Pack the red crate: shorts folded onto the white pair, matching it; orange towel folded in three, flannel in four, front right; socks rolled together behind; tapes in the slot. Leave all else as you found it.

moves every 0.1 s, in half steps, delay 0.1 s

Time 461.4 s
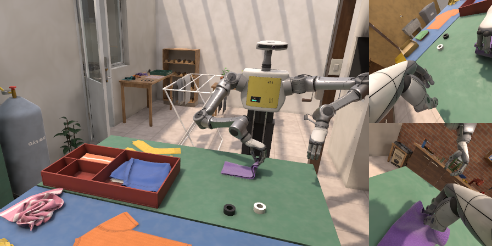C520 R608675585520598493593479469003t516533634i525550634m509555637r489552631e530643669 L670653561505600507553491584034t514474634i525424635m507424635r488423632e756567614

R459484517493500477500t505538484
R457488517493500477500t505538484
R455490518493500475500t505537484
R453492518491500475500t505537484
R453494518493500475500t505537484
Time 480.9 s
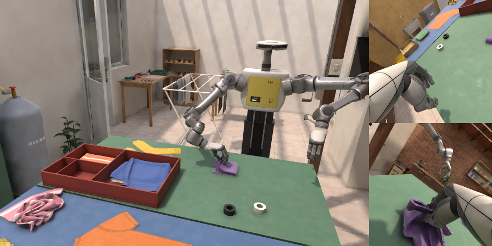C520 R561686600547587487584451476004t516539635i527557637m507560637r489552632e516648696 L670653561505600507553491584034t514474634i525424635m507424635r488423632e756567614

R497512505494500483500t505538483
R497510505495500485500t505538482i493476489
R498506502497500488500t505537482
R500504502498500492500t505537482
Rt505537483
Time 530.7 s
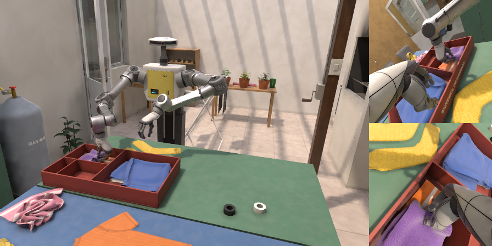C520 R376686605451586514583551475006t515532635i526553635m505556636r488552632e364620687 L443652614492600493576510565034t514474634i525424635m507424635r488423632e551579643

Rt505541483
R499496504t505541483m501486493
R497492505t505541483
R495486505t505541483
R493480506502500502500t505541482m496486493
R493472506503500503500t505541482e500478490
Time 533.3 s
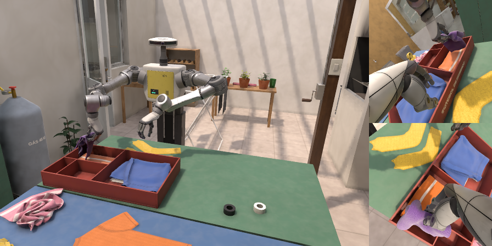C520 R361654609439577519574564478006t515532636i526553635m508555636r488552631e354604687 L443652614492600493576510565034t514474634i525424635m507424635r488423632e551579643

Rt506542482
Rt506542482
Rt506542482
Rt506542482
R501498504t506542482
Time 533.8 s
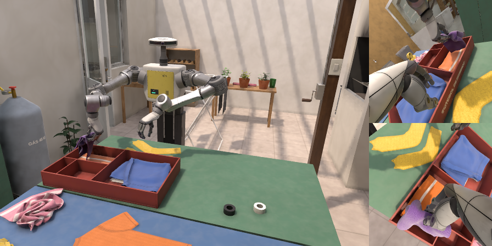C520 R361654609439577519573564478006t515532636i526553635m508555636r488552631e354604687 L443652614492600493576510565034t514474634i525424635m507424635r488423632e551579643

Rt506542482
Rt506542482
Rt506542482
Rt506542482
Rt506542482
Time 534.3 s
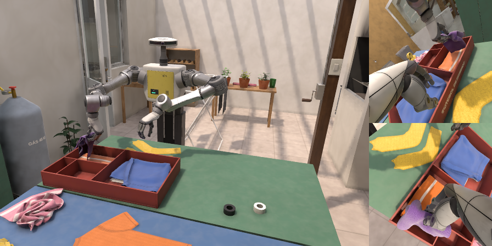C520 R361654609439577519573564478006t515532636i526553635m508555636r488552631e354604687 L443652614492600493576510565034t514474634i525424635m507424635r488423632e551579643

Rt506542482
Rt506542482
Rt506542482
Rt506542482
Rt506542482
Rt506542482
Rt506542482
R499498504t506542482
R495496505t506542482
R491496506t506542482
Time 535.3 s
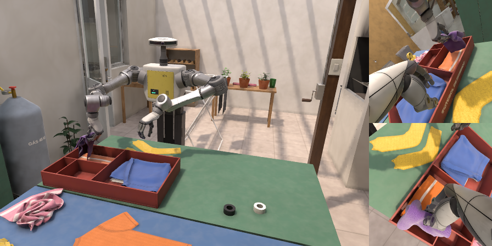C520 R361654609439577519573564478006t515532636i526553635m508555636r488552631e353604687 L443652614492600493576510565034t514474634i525424635m507424635r488423632e551579643

R487494507t506542482
R484494510t506542482
R480494510t506542482
R476494511t506542482
R474492512t506542482
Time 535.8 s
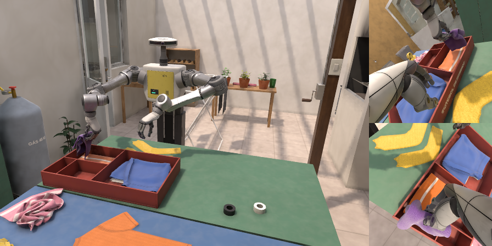C520 R356653611439577519573564478006t515532636i526553635m508555636r488552631e350604689 L443652614492600493576510565034t514474634i525424635m507424635r488423632e551579643

R476492511t506542482
R480492510t506542482
R483494508t506542482
R489496506498498502500t506542482
R493496506t506542482
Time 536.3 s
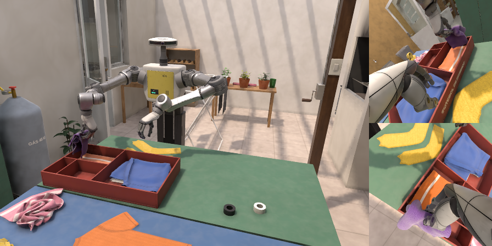C520 R351652613438577518573564478006t515532636i526553635m508555636r488552631e347604691 L443652614492600493576510565034t514474634i525424635m507424635r488423632e551579643

R497496505500500500500t506542482
Rt506542482
Rt506542482
Rt506542482
Rt506542482
Rt506542482
R500502502t506542482
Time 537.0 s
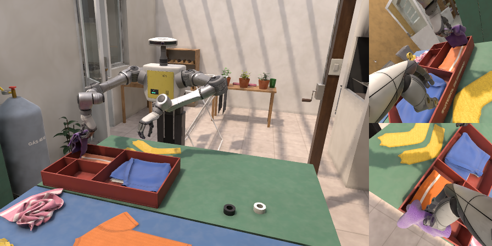C520 R351652613438577518573564478006t515532636i526553635m508555636r488552631e347604691 L443652614492600493576510565034t514474634i525424635m507424635r488423632e551579643

R504506501t506542482
R508512500t506542482
R510514500t506542482
R514514499t506542482
R518514498t506542482
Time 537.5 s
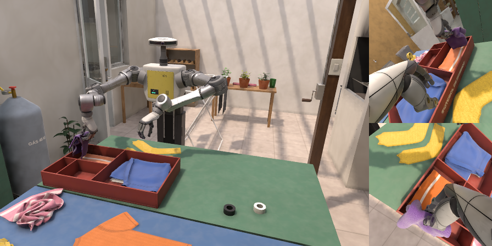C520 R353655612438577518573564478006t515532636i526553635m508555636r488552631e348605690 L443652614493600493576510565034t514474634i525424635m507424635r488423632e551579643

R520512498t506542482
R522510497t506542482
R523508495t506542482
R523508495t506542482
R523510495t506542482
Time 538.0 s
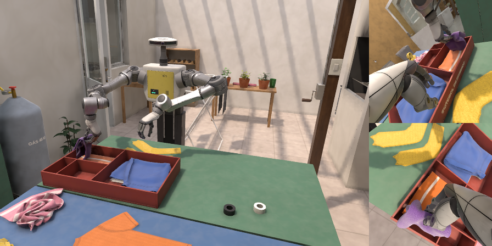C520 R358659610439577519573564478006t515532636i526553635m508555636r488552631e352607688 L443652614493600493576510565034t514474634i525424635m507424635r488423632e551579643

R522512497t506542482
R520512498t506542482
R520512498t506542482
R518512498t506542482
R514510499t506542482
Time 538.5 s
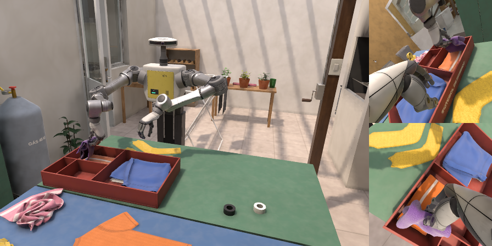C520 R364662608438577519573564478006t515532636i526553635m508555636r488552631e356609686 L443652614492600493576510565034t514474634i525424635m507424635r488423632e551579643

R510508500t506542482
R506506501t506542482
Rt506542482
Rt506542482
Rt506542482
Rt506542482
Rt506542482
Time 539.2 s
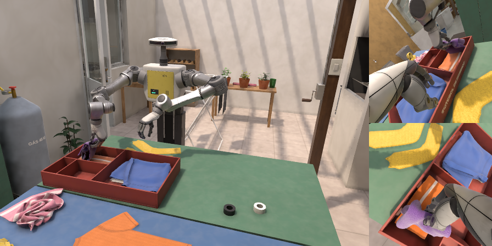C520 R366664608438577518573564478006t515532636i526553635m508555636r488552631e358610686 L443652614492600493576510565034t514474634i525424635m507424635r488423632e551579643

Rt506542482
Rt506542482
Rt506542482
Rt506542482
Rt506542482
R500498502t506542482
R504500501t506542482
R506504501t506542482
R510508500t506542482
R513512501t506542482
R516514501498500498500t506542482
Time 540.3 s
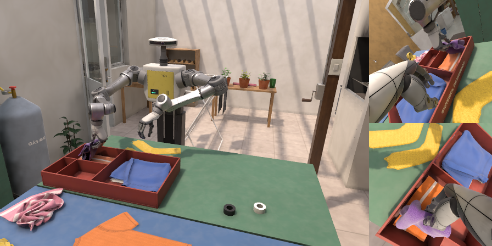C520 R368666607439577519573564478006t515532636i526553635m508555636r488552631e360611685 L443652614492600493576510565034t514474634i525424635m507424635r488423632e551579643

R516516499t506542482
R516518497500500498500t506542482
R516518497499500496500t506542482
R518518498t506542482
R516518499497500497500t506542482
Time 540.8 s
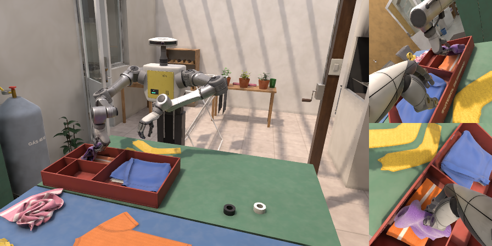C520 R372672606441578518575562478006t515532636i526553635m508555636r488552631e363613684 L443652614492600493576510565034t514474634i525424635m507424635r488423632e551579643

R514518499497500495500t506542482
R514518499497500495500t506542482
R514520499498500492500t506542482e515502495
R514520499498500492500t506542482
R512520499496500493500t506542482
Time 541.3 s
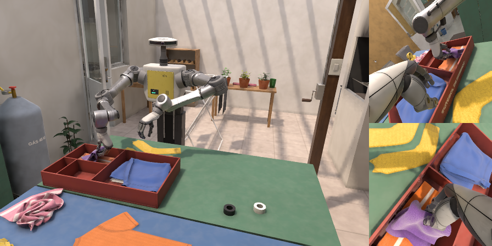C520 R376677604445582517578557476006t515532636i526553635m509555637r488552631e365615684 L443652614492600493576510565034t514474634i525424635m507424635r488423632e551579643

R513522501496498493500t506542482
R510520500497500495500t506542482
R510518500497500495500t506542482
R508518500499500494500t506542482
R508516500499500494500t506542482
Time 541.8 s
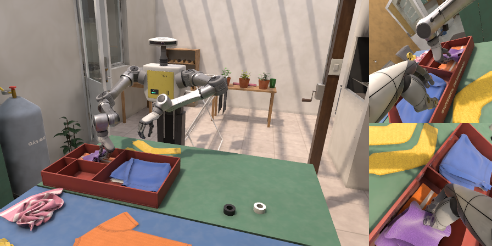C520 R380684603450585515582552475005t515533635i526553635m509555637r488552631e367618684 L443652614492600493576510565034t514474634i525424635m507424635r488423632e551579643

R507510503t506542482
R503506503497500497500t506542482
Rt505542482
Rt505542482
Rt505542482
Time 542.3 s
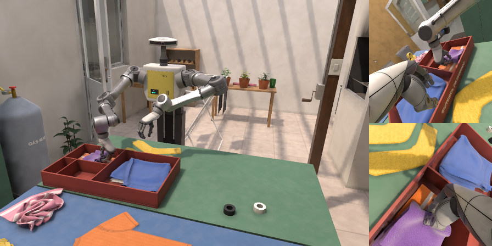C520 R381686603452587514583550475005t516533635i526553635m509556637r488552631e368619684 L443652614492600493576510565034t514474634i525424635m507424635r488423632e551579643

Rt505542482
Rt505540484i494480491
Rt504532489i496488495m497491495r500502500
Rt503519496i498498498m498498497r500504500
R501496504502500500500t501508498i499505499m499505498r501508500
Rt502512498i500504500m500501498r500504500
R501494504500498498500t502510498i500505498m499502498r500505500
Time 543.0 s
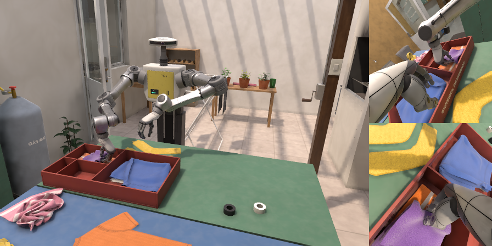C520 R381685603452586515583550475010t516534636i525560637m507561636r489558631e368619684 L443652614492600493576510565034t514474634i525424635m507424635r488423632e551579643

Rt502510498i500502498m499499498
R499496504500500498500t501506498i499504497m499502498r500506500
R501496504t501507497i499500498m500499498r500503500
Rt501503497i499502498m500502498r500505500
Rt500498498i499505499m500505499r500507500
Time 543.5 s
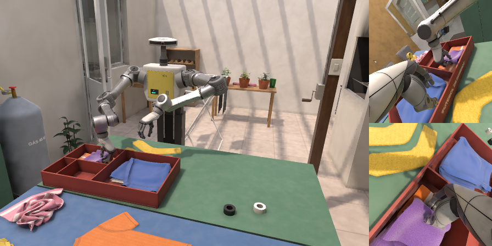C520 R381685603453587514584549476012t516538634i525567634m506565635r488564631e368619684 L443652614492600493576510565034t514474634i525424635m507424635r488423632e551579643

Rt499493498i499508499m500509499r500509500
Rt499492499i500507500m500508500
Rt499493500i501503502m500503501
Rt500500501i501504502m500501501r501500500
Rt501511499i500498500m500497500r500499500
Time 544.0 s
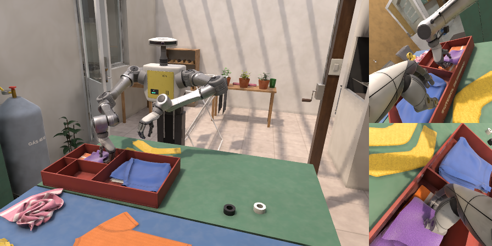C520 R381685603453587514584549476030t515529633i525576635m506575635r488573631e368619684 L443652614492600493576510565034t514474634i525424635m507424635r488423632e551579643

R501494504499500496500t502520495i499492498m500495498
R503490503499500494500t501518495i499491498
R505488503498500492500t500508498i500496500m500497500r500499500
R506484501496502491500t499501500i500499500m500499500r500498500
R506480501496502489500t498498501i500500501m500500501r500499500
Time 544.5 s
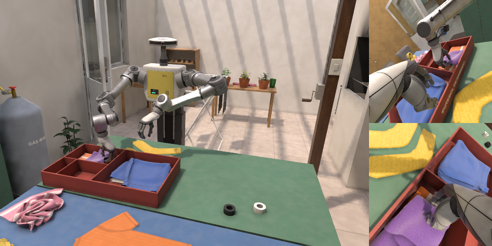C520 R382683603457589513586545475012t518543631i524572634m506571634r488572631e366619685 L443652614492600493576510565034t514474634i525424635m507424635r488423632e551579643

R505476503495500487500t498492502r500501500
R503474503495500487500t497486503i500503501m500504501r500505500
R502472502496500489500t498486502
R502474502498500490500
R501478504498500492500
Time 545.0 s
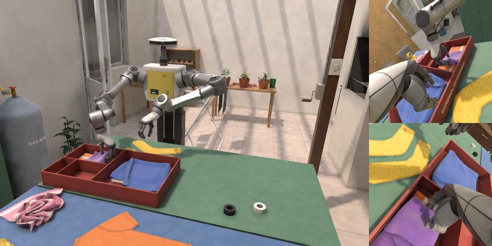C520 R384677602467594510590534473031t515528634i524575635m506575635r488575631e361618687 L443652614492600493576510565034t514474634i525424635m507424635r488423632e551579643

R499484504499500494500t500499500
R499488504499500496500
R498492502
hold
hold
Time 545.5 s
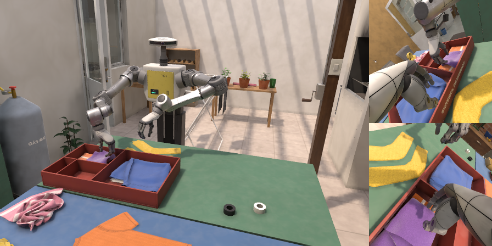C520 R384674602470595509591531473033t514526634i524575635m506575635r488576631e360618687 L443652614492600493576510565034t514474634i525424635m507424635r488423632e551579643

R497488507499502496500m500501500r500501500
R490476508498502492500t500499500i500501500
R480466512496504489500
R476460513495504485500m500501500
R469462517494506481500
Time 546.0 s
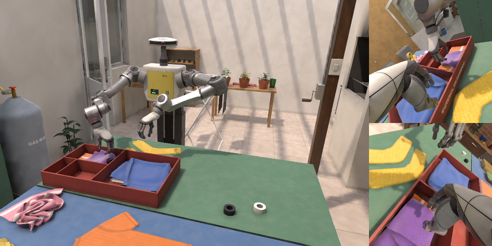C520 R382669603477597507592524470035t514525634i524576635m506576635r488577631e354617691 L443652614492599494576510565034t514474634i525424635m507424635r488423632e551579643

R461468519493508477500
R453482520491508475500
R451490521491508475500
R450496523491508477500
R448496523491508477500
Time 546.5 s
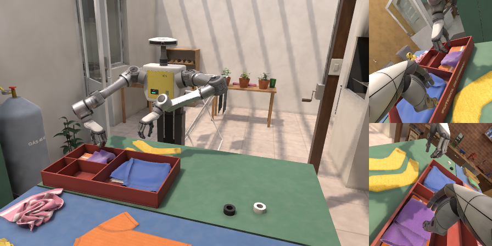C520 R371663607498600500593502463035t514525634i524576635m506577635r488577631e342621701 L443652614492600493576510565034t514474634i525424635m507424635r488423632e551579643

R444498524491508477500e469510535
R440498525491508477500
R438498526491510475500
R436500526489510478500
R440500525490508480500
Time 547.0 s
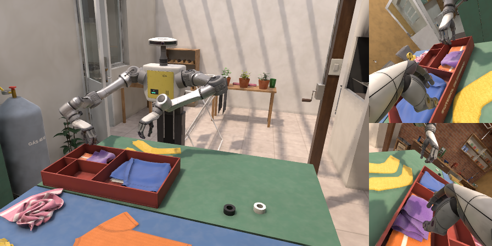C520 R356663613519598491587479456036t514525634i524576635m506577635r488577631e333625713 L443652614492600493576510565034t514474634i525424635m507424635r488423632e551579643

R449498521492506483500
R461498517493506487500
R472500512496504493500
R485500507497502497500
hold
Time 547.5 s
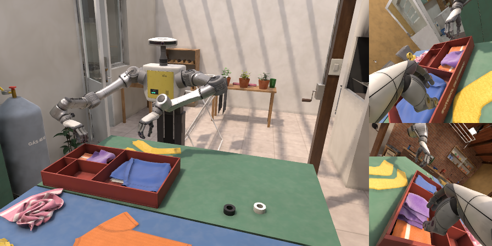C520 R345663617530594483582466454036t514525634i524576635m506577635r488577631e331627718 L442652614493600493576510565034t514474634i525424635m507424635r488423632e551579643

hold
hold
R503496503
hold
R507500503502498500500
R515502501t500499500i500501500r500501500
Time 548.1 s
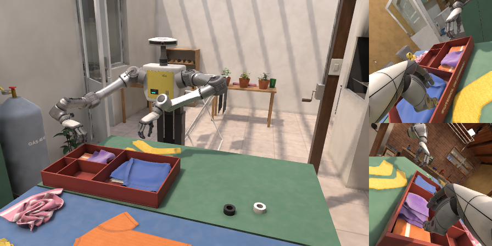C520 R345663617530594483582466454036t514525634i524576635m506577635r488577631e331627718 L442652614493600493576510565034t514474634i525424635m507424635r488423632e551579643

R522502499500496502500
R526504498501494504500i500501500m500501500r500501500
R531506500501492504500
R533510499503490503500t500499500i500501500r500501500
R533512499503490503500
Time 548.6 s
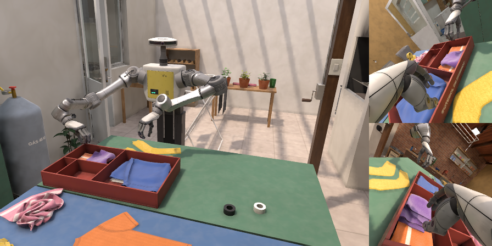C520 R351665616529595486585468458037t514524634i524577635m506578635r488578631e333628715 L442652614493600493576510565034t514474634i525424635m507424635r488423632e551579643

R533514499500492502500m500501500
R531516502500492502500
R529516502501492504500
R527518500501494504500
R525520501502494502500
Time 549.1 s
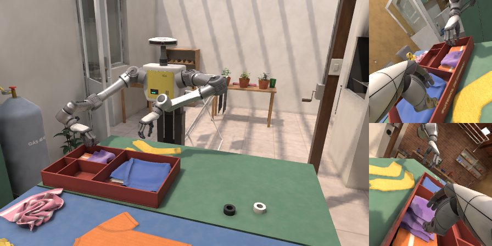C520 R359670616527596489589471464039t514523634i524578636m506579635r488579631e337630713 L442652614493600493576510565034t514474634i525424635m507424635r488423632e551579643

R523520501502494502500
R523518501500494502500
R521522502500494502500
R519524502501496504500
R517526503501496504500
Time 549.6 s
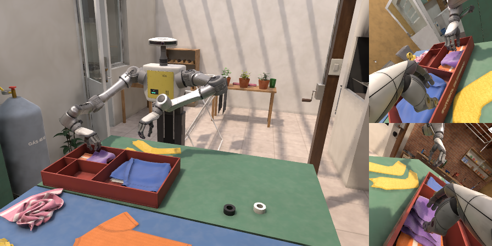C520 R365676616526596492591473469039t514523634i524578636m506579635r488579631e340632710 L443652614493600493576510565034t514474634i525424635m507424635r488423632e551579643

R515528501
R511526502
R507522503
R505516503
R504510501
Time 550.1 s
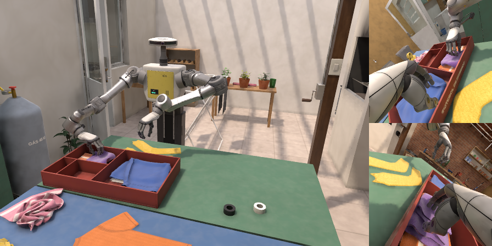C520 R367683616525597493592474470039t514523634i524578636m506579635r488579631e343634709 L443652614493600493576510565034t514474634i525424635m507424635r488423632e551579643

R502504502
hold
hold
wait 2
R502498502498498502500
R504500501e504490489
